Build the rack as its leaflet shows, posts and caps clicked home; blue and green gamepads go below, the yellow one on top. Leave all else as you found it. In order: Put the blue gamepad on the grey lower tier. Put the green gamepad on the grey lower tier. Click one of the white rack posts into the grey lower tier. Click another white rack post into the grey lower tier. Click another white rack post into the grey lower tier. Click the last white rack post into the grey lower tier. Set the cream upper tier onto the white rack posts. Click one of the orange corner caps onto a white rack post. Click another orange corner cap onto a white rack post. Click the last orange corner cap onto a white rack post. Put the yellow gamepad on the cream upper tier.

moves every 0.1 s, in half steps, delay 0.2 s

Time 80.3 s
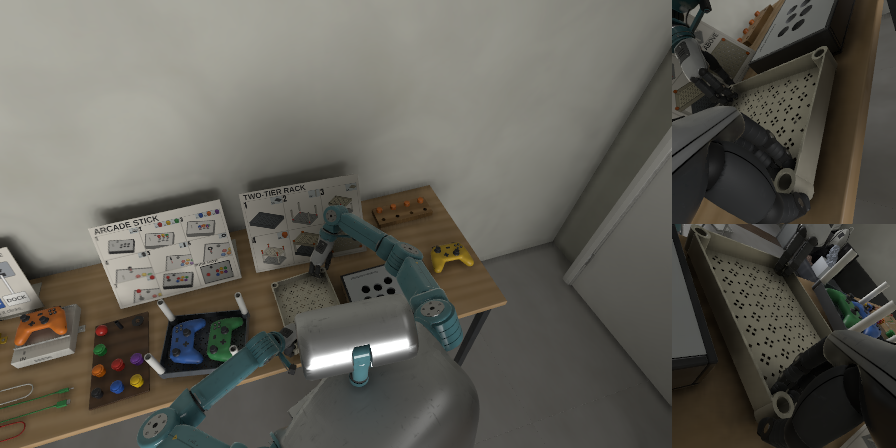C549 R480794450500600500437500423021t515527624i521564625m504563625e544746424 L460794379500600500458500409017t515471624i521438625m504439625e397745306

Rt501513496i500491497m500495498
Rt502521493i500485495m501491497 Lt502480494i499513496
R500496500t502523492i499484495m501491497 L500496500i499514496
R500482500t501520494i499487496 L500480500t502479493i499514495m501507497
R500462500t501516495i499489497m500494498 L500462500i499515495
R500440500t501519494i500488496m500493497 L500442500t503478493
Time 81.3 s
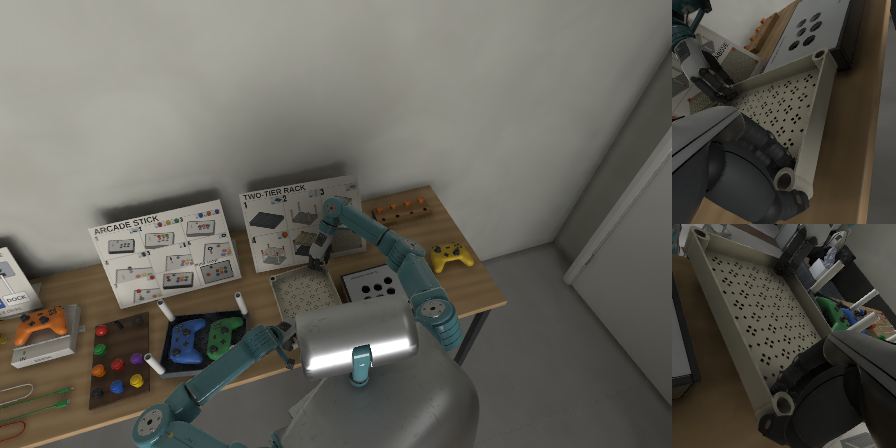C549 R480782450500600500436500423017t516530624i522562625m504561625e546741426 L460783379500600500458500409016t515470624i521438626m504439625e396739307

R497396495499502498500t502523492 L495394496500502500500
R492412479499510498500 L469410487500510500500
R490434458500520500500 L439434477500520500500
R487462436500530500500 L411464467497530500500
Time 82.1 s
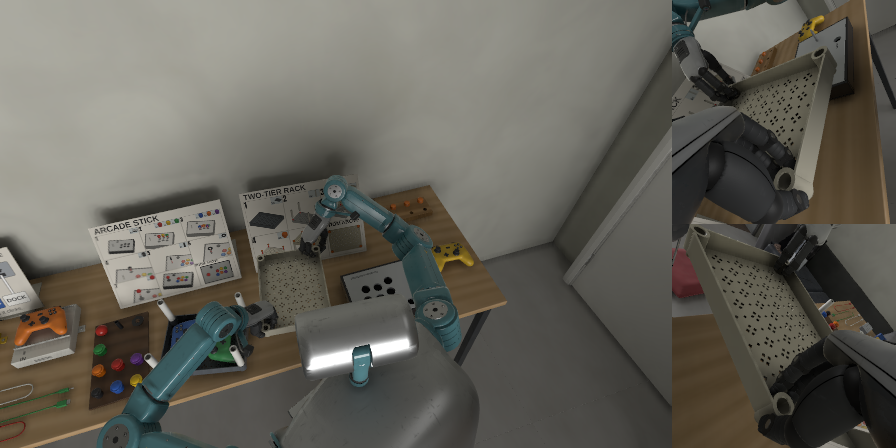C549 R476751435500600501419501441016t516530624i522561625m505561625e553734429 L439751371500600499437500422015t515470624i523439626m504439625e387724293

R472500398497540500500 L389504471500542500500
R468500395496540501500 L392504476500542500500
R466500397497540502500 L398504477498542501500
R469498411498534501500 L417502483498534501500
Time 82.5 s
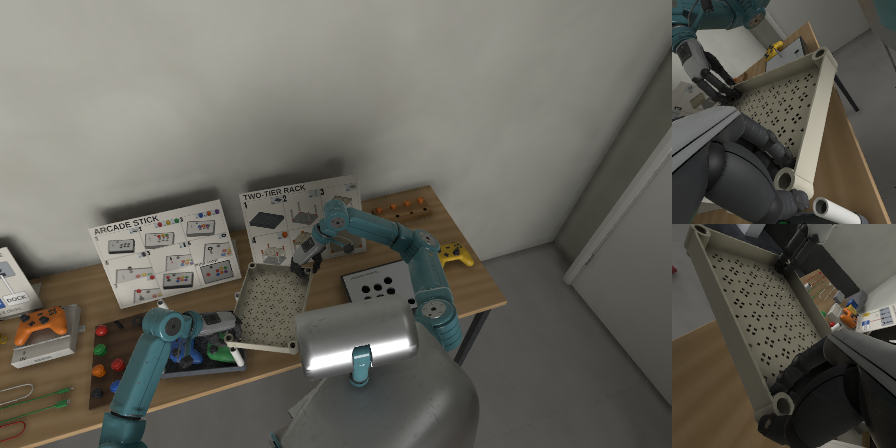C549 R471751414501600501405501468016t516530624i522561625m505561625e554737428 L416750364501600500416501445015t515469624i523439626m504439625e386724287

R477498433498524501500 L440502488498526501500
R486498463498514501500 L467504494
hold
hold
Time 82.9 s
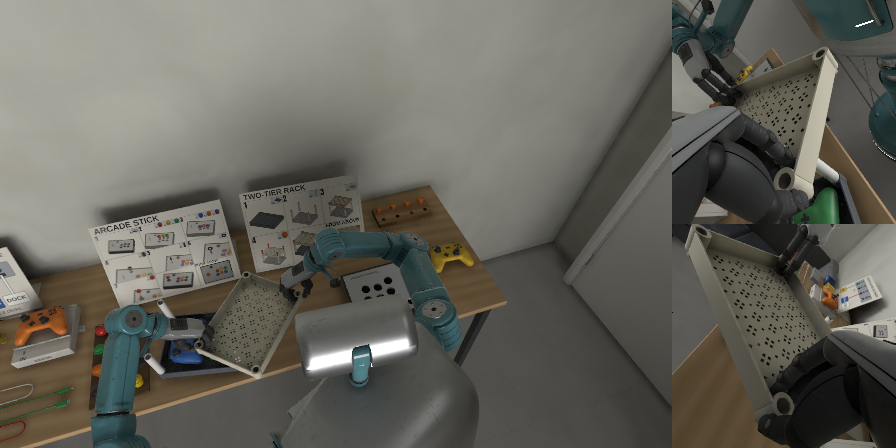C549 R465751397500600500401500490016t516530624i522561625m505561625e545738427 L400750361501600500406501465015t515469624i523439626m504439625e387723290

hold
hold
hold
L500502500
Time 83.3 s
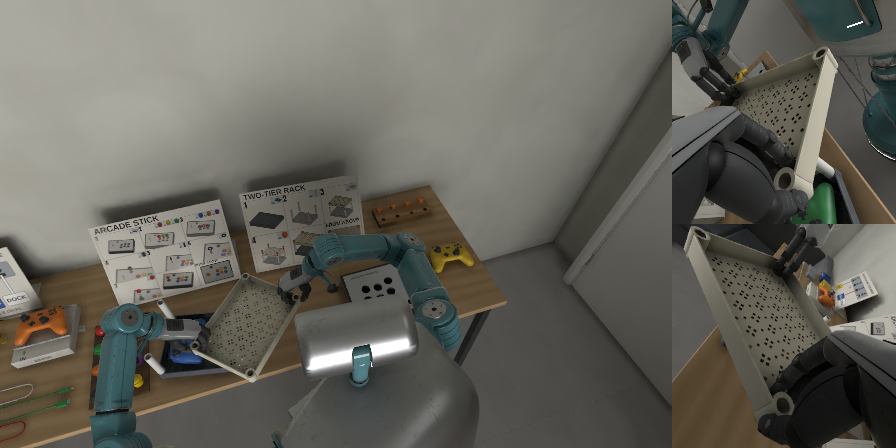C549 R465751396500600499400500491016t516530624i522562625m505561625e545738427 L400751361500600499406500465015t515469624i523439626m504439625e387723290

L497504500
hold
hold
hold
B501503498
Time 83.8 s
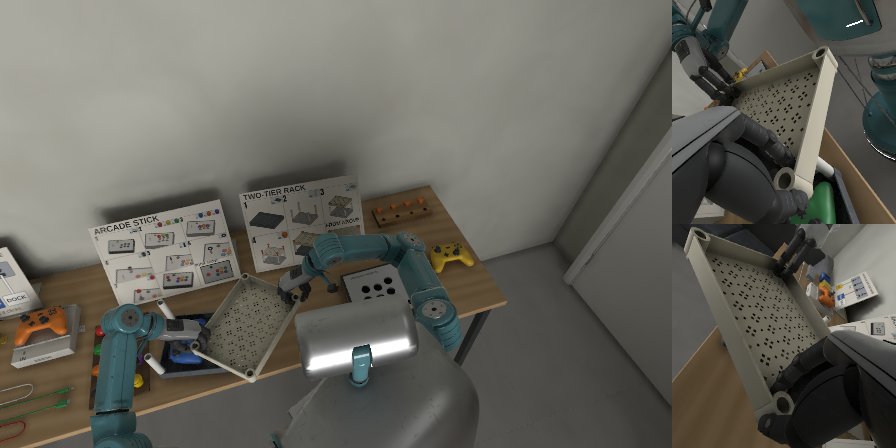C549 R464751396500600499400499491016t516530624i522562625m505561625e545738427 L399751361501600499406500465015t515469624i523439626m504439626e387723290

Lt504474490i497519492m501509495 B503510491
L497500500 B506520481
B508531470
B511541461
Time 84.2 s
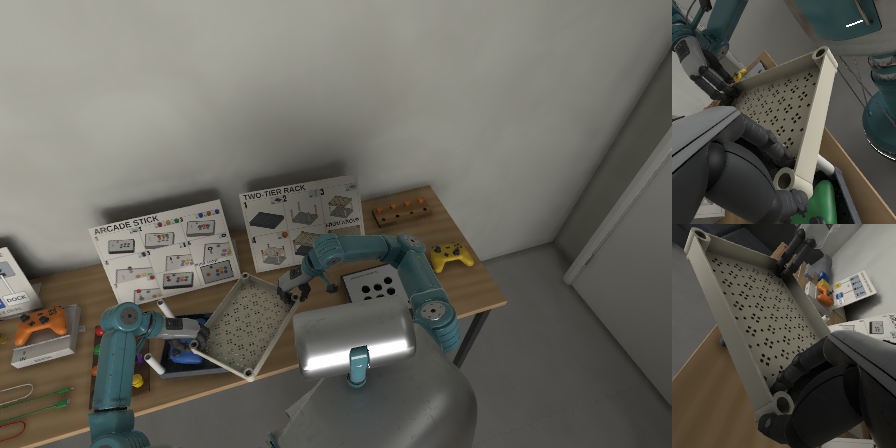C549 R464751396499600499400499493016t516530624i522562625m505561625e545738426 L398751362500600499406500467015t515469624i521438626m504439625e385723291

B514548454
B516554448
B517559444
B518561441
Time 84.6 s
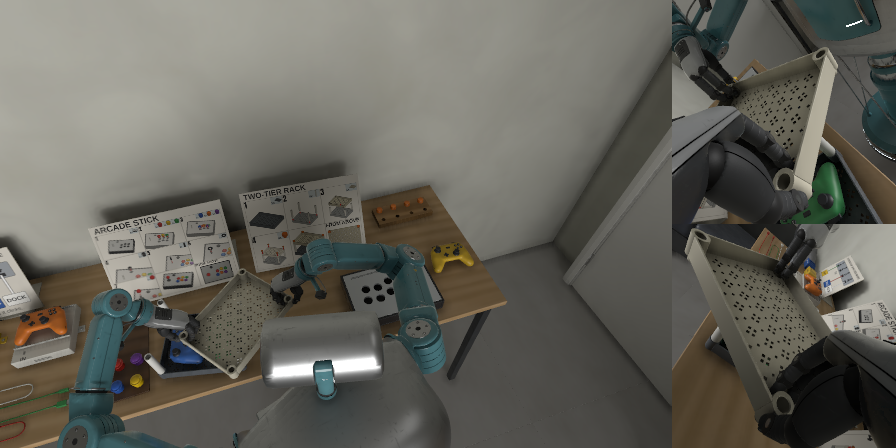C549 R457751395499600500400499508016t517530624i522562625m505561625e542738412 L387751371500600499402500482016t514469624i520438626m504439625e363723303

B519562440
B519561441
B517558444
R502500499 B515553449
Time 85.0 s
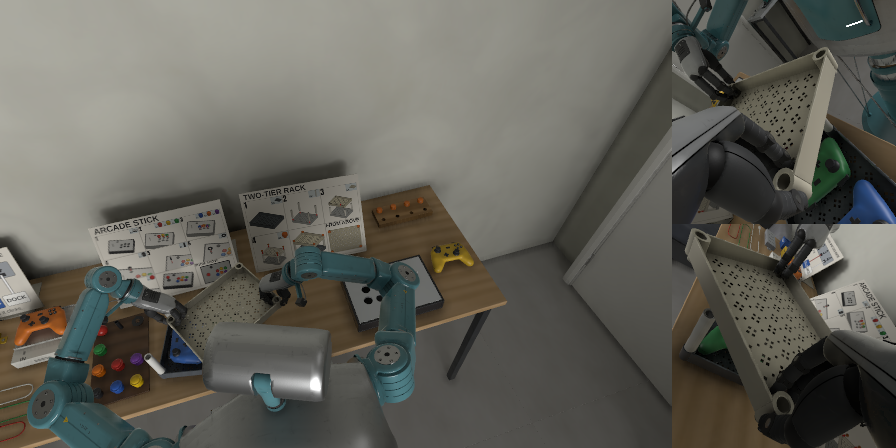C549 R450751395499600500403499524016t517530624i522562625m505561625e537738400 L377751382500600499400500498016t514469624i520438626m504439625e345723317

B514547455
B511539462
B508530471
B505520481
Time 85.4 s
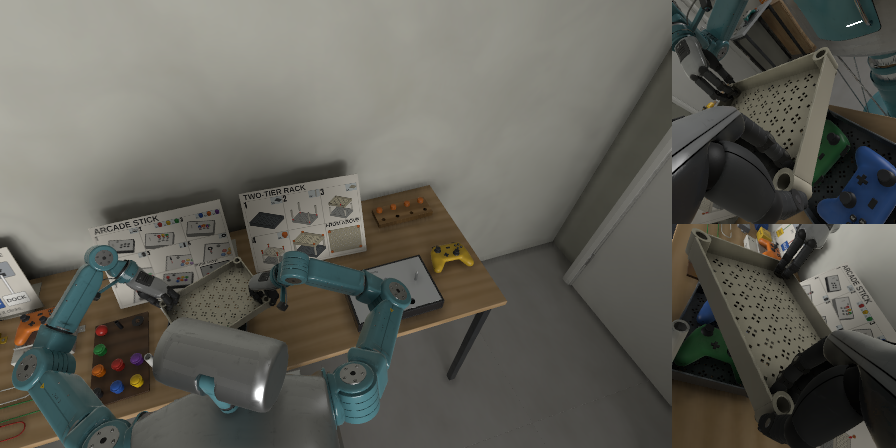C549 R443751396499600500408499538016t517530624i522562625m505561625e529738387 L368751395500600499401500513016t514469624i520438626m504439625e326723336

B503509491
B500505495
B496511489
B493523478
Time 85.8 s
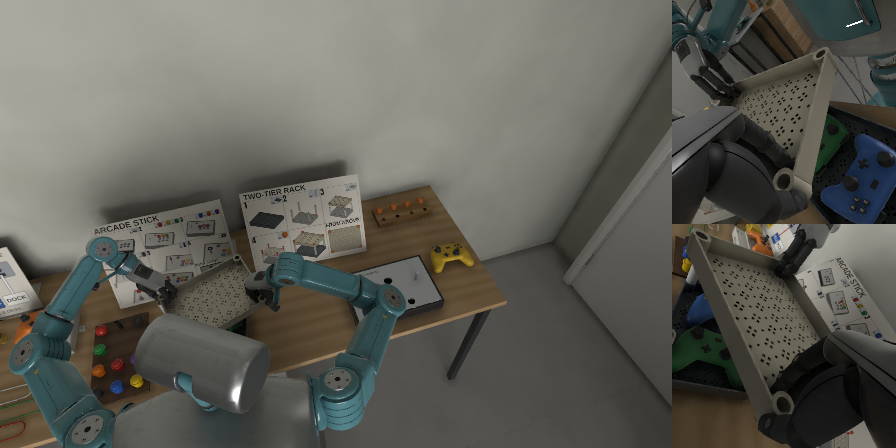C549 R441751396499600500410499543016t517530624i522562625m505561625e526738382 L367751399500600499402500518016t514469624i520438626m504439625e320723345

L495500496502500499500 B491534467
B490544458
B488551450
B487557445
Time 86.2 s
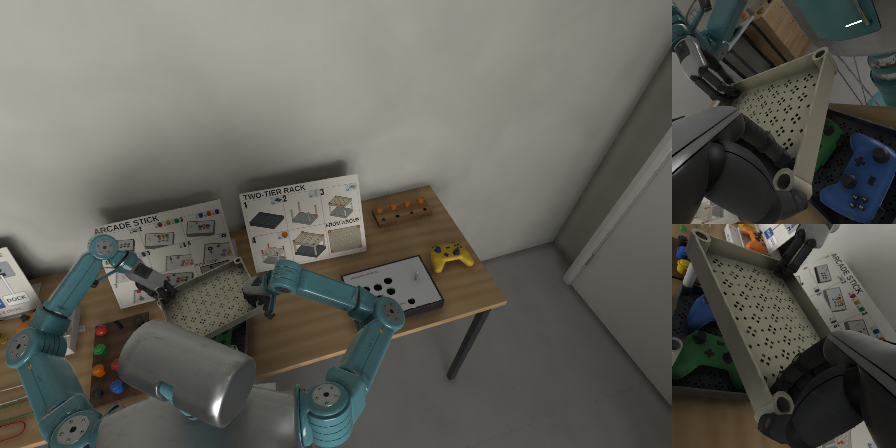C549 R439751391499600500413499550016t517530624i522562625m505561625e523738372 L365751399500600500403500526016t514469624i520438626m504439625e316723348

B486561441
R498500501499500498500 B486563439
B486563439
B486561441
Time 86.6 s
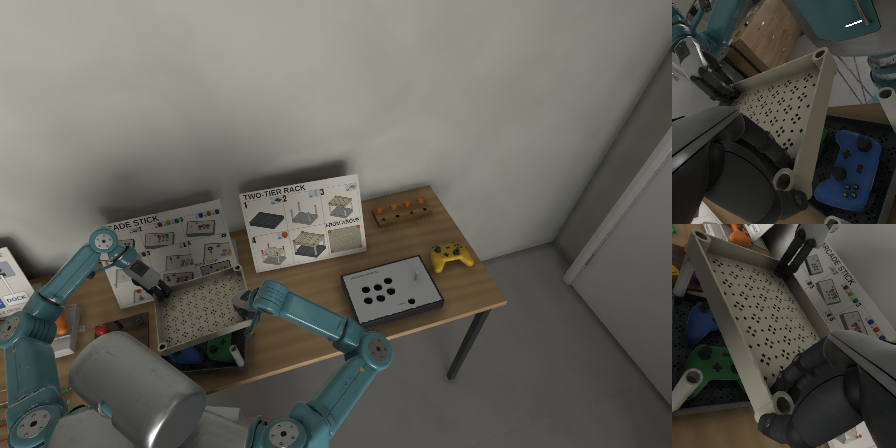C549 R432751381499600500423499564016t517530624i522562625m505561625e513738349 L361751402500600499409500542016t514469624i520438626m504439625e304723359

B487556445
B488550450
R503500500 B489543457
B491535466
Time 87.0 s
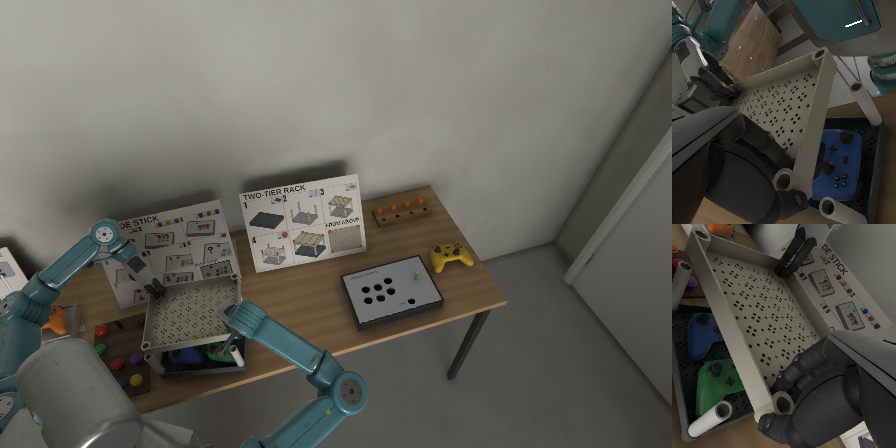C549 R423751370500600500437500578016t517530624i522562625m505561625e494738321 L358751405500600499419500559016t514469624i520438626m504439625e292723376

B494525476
B497514486
hold
hold
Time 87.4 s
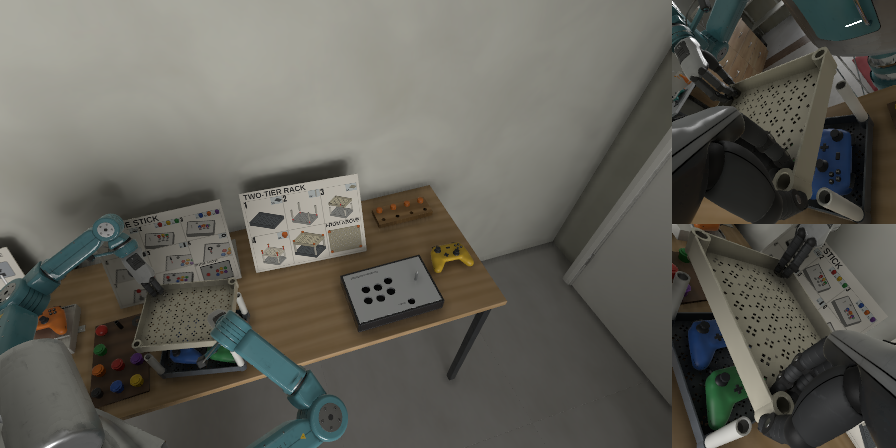C549 R419751367500600500444500583016t517530624i522562625m505561625e485738312 L356751407500600499424501566016t514469624i520438626m504439625e289723383

hold
hold
Rt500523491i498486495m500492496
hold
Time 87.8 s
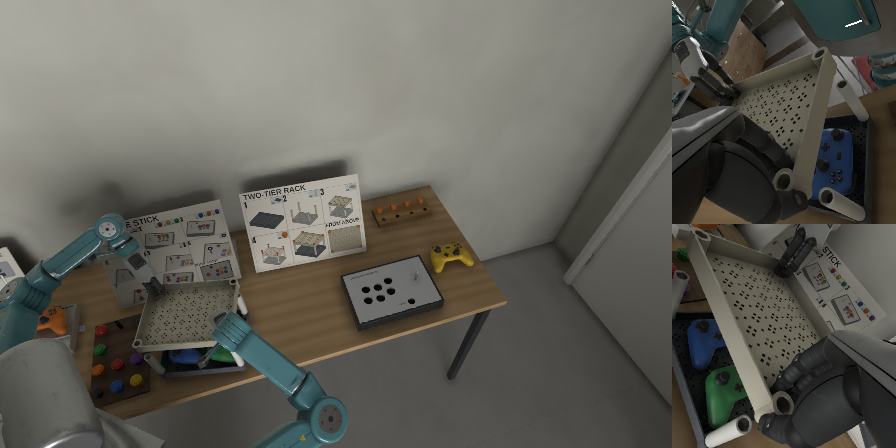C549 R419751367500600500444500583016t517530624i522562625m505561625e485738312 L357751407500600500424500566016t514469624i520438626m504439625e289723383

hold
R500518500498498501500 L498516497498498501500
R500536500500496503500 L497532492500496503500
R501536502 L497534492
R502528499500496500500 L498526494500498500500
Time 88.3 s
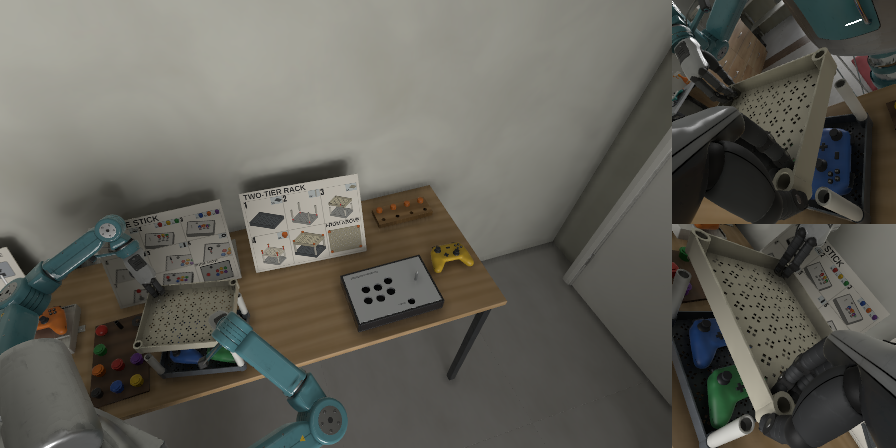C549 R419753367499600499443500582016t516531624i520563625m504562625e485739311 L356754406499600499424500565016t515469624i520438626m504439625e288724383

R500520500500498500500 L498518497500498500500
R500516500 L500514500
R500514500 L500514500
R500516500 L500516500
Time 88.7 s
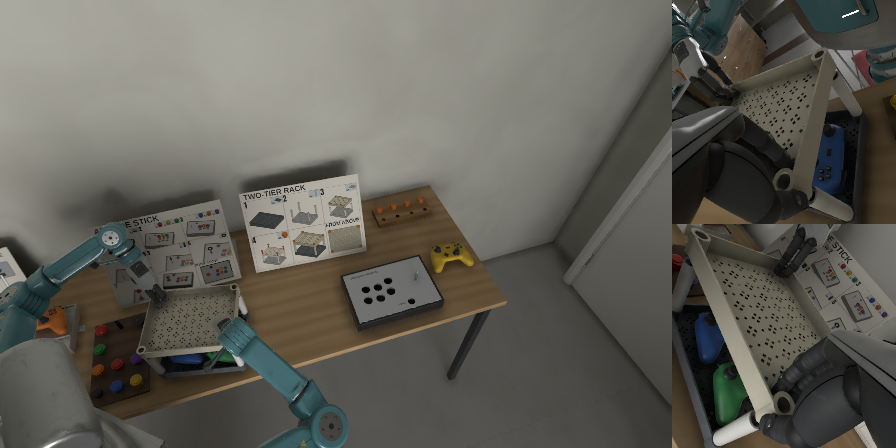C549 R419759367498600499442500581016t516531624i520563625m504562625e486743308 L356759405499600499423500564016t515470624i520438625m504439625e286727382

R500510500 L500510500
hold
R500500500
hold
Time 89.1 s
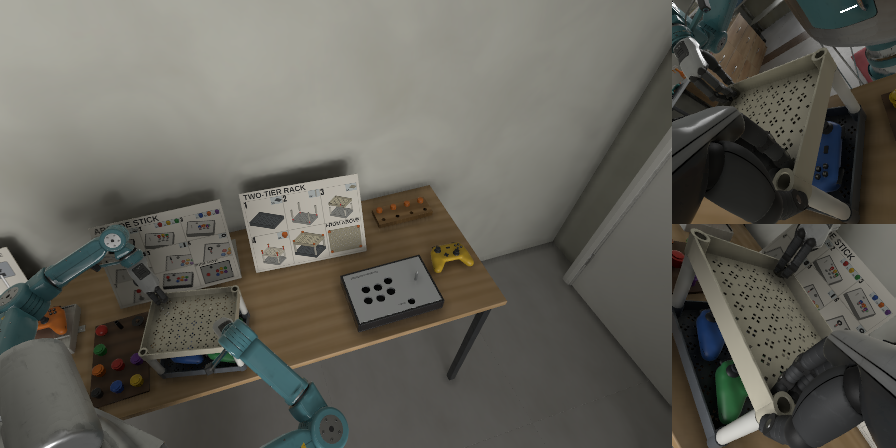C549 R419761367498600499442500581016t516531624i520563625m504561625e486744307 L356761405499600499423500564016t515469624i520438626m504439625e286728382

Li500519493m501509497
hold
L500498500
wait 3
R500502500
R500504500 L500504500
R500506500 L500506500
R500506500 L500508500
R500506500 L500508500
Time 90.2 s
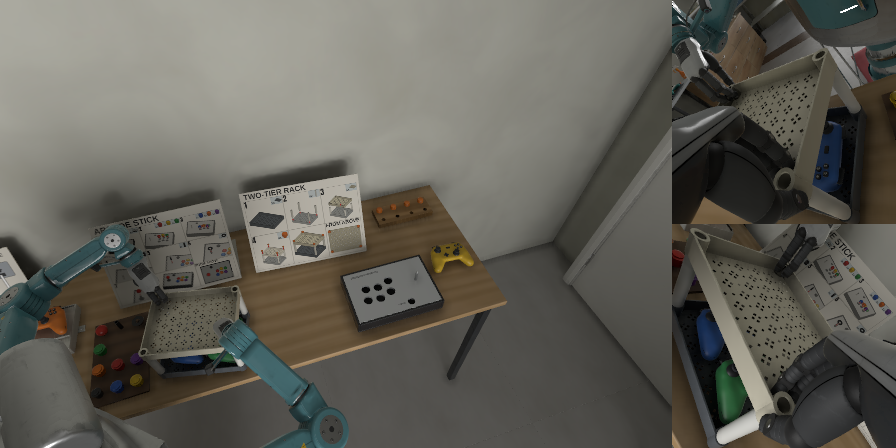C549 R420762367498600499442500581016t516531624i520563625m504561625e486744307 L356762405499600499423500564016t515469624i521438626m504439625e286728381

R500506500 L500508500
R500508500t500522492i500485495 L500508500
hold
hold
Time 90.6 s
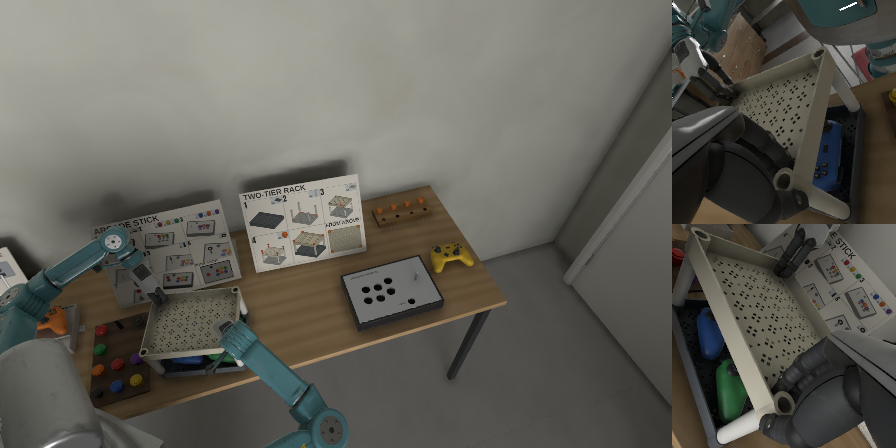C549 R420763367498600500442499581016t516531624i521562625m504561625e486745306 L356763405499600499423500564016t515470624i521438626m504439625e286729381

R500502500t500511497i499492498m500496499 L500504500t502487496i500510497m500504498
R500500500t501500500i499500500m500499500 L500502500t500499500i500501500m500501500
R500500500t500499500i499501500m500501500 Lt500501500i500499500m500499500
Rt500499500i500502500m500502500 L499502498t500501500i499498500m500498500
Rt500499500i500502500m500502500 Lt500501500i499498500m500498500
